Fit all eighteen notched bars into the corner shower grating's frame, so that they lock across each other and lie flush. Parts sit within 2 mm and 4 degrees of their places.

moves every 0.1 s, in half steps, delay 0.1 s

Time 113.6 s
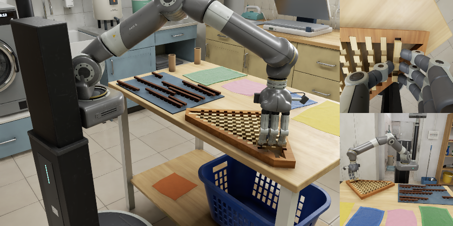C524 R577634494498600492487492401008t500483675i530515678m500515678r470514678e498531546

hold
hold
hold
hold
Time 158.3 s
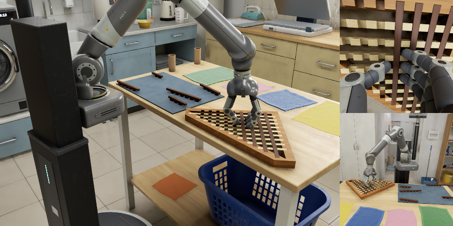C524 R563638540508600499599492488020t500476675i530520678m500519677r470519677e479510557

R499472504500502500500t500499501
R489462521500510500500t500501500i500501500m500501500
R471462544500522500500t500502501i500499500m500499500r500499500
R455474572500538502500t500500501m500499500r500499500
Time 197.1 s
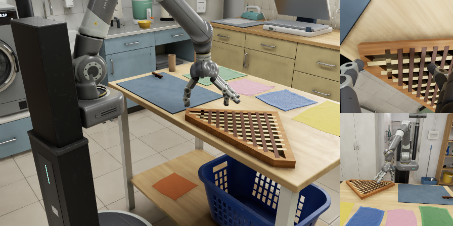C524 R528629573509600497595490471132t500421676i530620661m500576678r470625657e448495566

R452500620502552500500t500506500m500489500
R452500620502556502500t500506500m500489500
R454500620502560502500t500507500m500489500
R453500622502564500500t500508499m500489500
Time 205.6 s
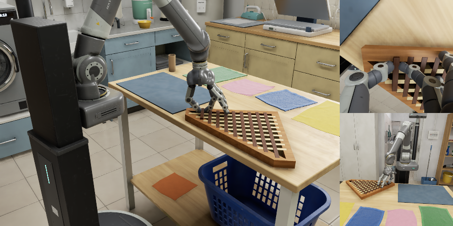C524 R527638569508600498599492488009t500483675i530595676m500515678r470599675e453497568

Rt500497500m500503500
Rt500496500m500503500
Rt500496500
Rt500496501
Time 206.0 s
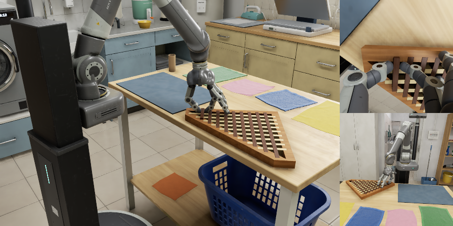C524 R527638569508600498599492488014t500480675i530595676m500517678r470600675e453497568

R500500500t500496501
hold
R500496500t500496501
R500476500m500502500
R500450500m500501500
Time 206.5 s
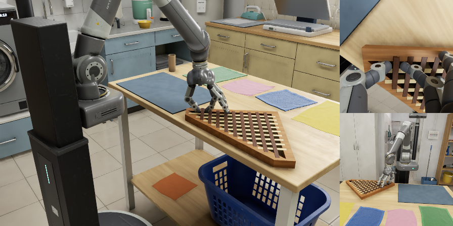C524 R527636569508600498599492488018t500477676i530595676m500518678r470600675e452497568

R502420498t500501500i500514493m500502500r500511493
R505398495t500497500i500517491m500505500r500518488
R514386488t500489500i500517490m500514500r500518487
R523386481i500516489r500514490
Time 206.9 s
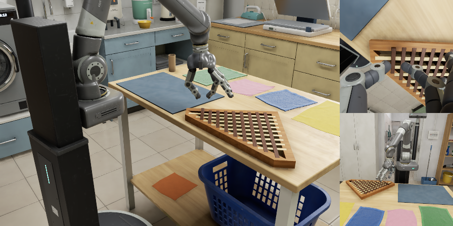C524 R528614568508600499599491488026t500474676i530609668m500524678r470615665e440491560

R539406471t500491500i500514490r500509493
R550432461i500511492r500506495
R564464449
R574486440i500502498r500501499
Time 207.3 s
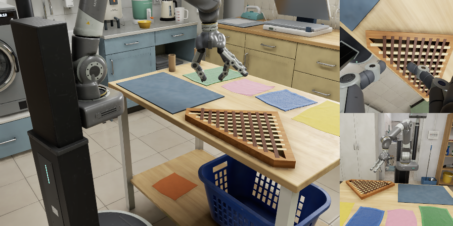C524 R539598560508600498599492488044t500465676i530624658m500533678r470622659e442492558

R567500447r500503497
R551502459i500502498r500504496
R526500478i500504497
R507498493r500504496
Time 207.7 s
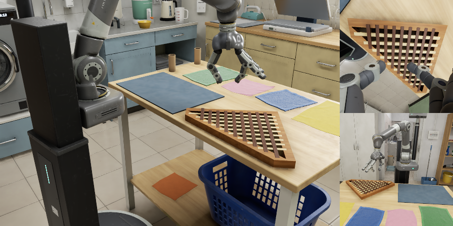C524 R550598551507600498599493488045t500465676i530623659m500533678r470622660e452496561

Ri500502498r500503497
hold
R498504502
R493516509
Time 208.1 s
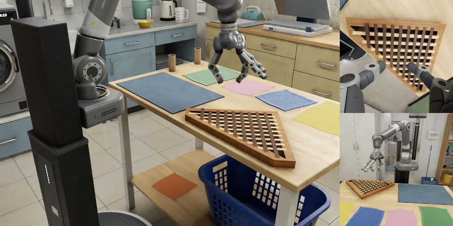C524 R550599551508600498599492488045t500465676i530625657m500533678r470621660e452495561

R483532522499500496500r500503497
R473552534499500492500
R465568543500500488500
R460578549498502484500r500503497
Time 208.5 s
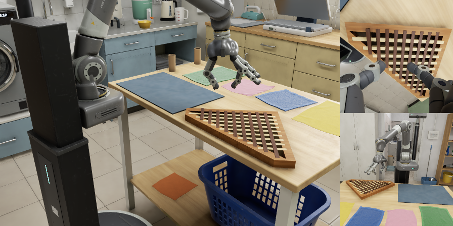C524 R544610557513599498598487488045t500465676i530625657m500533678r470620661e449494562

R456582552498502484500
R460574549500500486500
R470562538500500490500r500503497
R480548523
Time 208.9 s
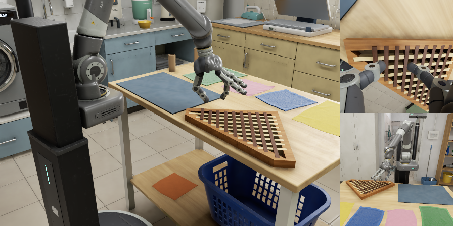C524 R537625567522597497597477487045t500465676i530625657m500533678r470619662e446494564

R490536513500500498500r500503497
R495524503r500507494
R498516500
R500512500
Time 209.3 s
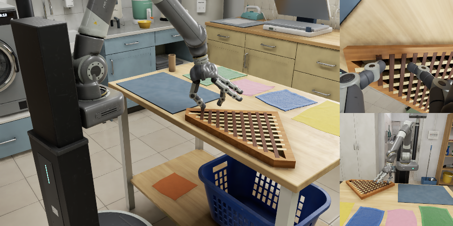C524 R535632569524597497596476487045t500465676i530625657m500533678r470621660e448495568

R500510500
R500508500
R500508500
R500508500
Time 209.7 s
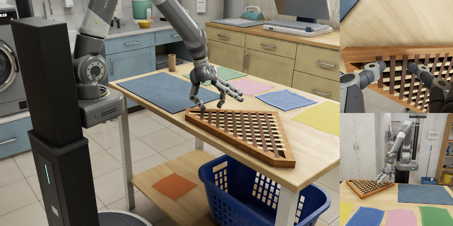C524 R535634569524597497596476487044t500465676i530625657m500533678r470625657e450496568

R500508500
R500510500
Rt500498501
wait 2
Rt500496502
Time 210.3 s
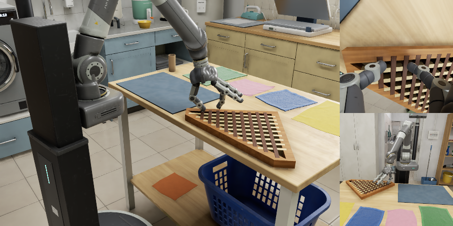C524 R535634569523597497596477487043t500467675i530625657m500533678r470625657e450496568

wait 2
R502484498t500495502
R502454498
R502414498t500499500
R503388494500500500500t500501499
